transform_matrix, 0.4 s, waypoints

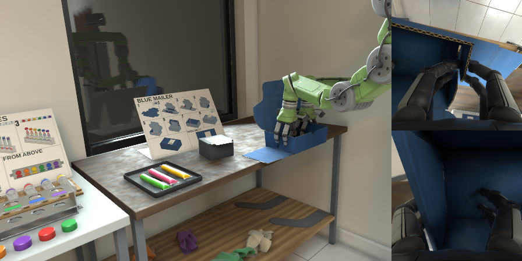R 569 -182 18, 3 -1 -100, 1 100 -1, 85, tips 18 -50 147, 18 51 146, -18 51 147, -18 -50 147. L 544 32 52, 15 3 -99, -18 98 0, 0, tips 19 18 148, 18 5 136, -18 -18 147, -18 18 146. Base. Camera -193 1085 426, 77 -59 -24, -62 -78 -7
right matrix: -0.999 0.006 0.032 0.569 0.006 1.000 -0.009 -0.182 -0.032 -0.009 -0.999 0.018; gripper: 0.085; thumb: 0.018 -0.050 0.147; index: 0.018 0.051 0.146; middle: -0.018 0.051 0.147; ring: -0.018 -0.050 0.147
left matrix: -0.973 -0.177 0.152 0.544 -0.175 0.984 0.025 0.032 -0.154 -0.002 -0.988 0.052; gripper: 0.000; thumb: 0.019 0.018 0.148; index: 0.018 0.005 0.136; middle: -0.018 -0.018 0.147; ring: -0.018 0.018 0.146
base: 0.000 0.000 0.000

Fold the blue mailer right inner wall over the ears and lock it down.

right matrix: -0.999 -0.014 0.033 0.570 -0.016 0.999 -0.034 -0.183 -0.033 -0.035 -0.999 0.001; gripper: 0.091; thumb: 0.018 -0.050 0.146; index: 0.018 0.057 0.147; middle: -0.018 0.050 0.147; ring: -0.018 -0.050 0.146
left matrix: -0.973 -0.177 0.151 0.542 -0.176 0.984 0.025 0.029 -0.153 -0.002 -0.988 0.051; thumb: 0.019 -0.001 0.140; index: 0.018 0.019 0.126
